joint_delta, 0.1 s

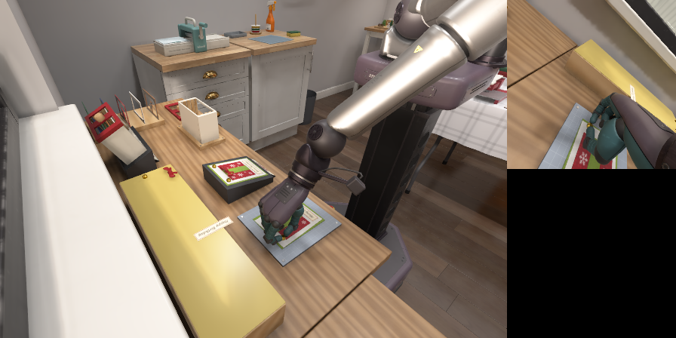R joints -44 76 -42 100 -35 -28 80, 581 87 19, 0 0 -100, 100 -2 0, 1, tips 18 34 106, 18 56 108, 7 44 67, -10 42 60, -21 40 55. Torso joints 773. Base. Camera 855 337 486, -49 -63 -60, -79 62 0

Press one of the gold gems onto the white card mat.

R499502501499502501500499t500502498i501497498m500500500r500500499l500500500 B500500500
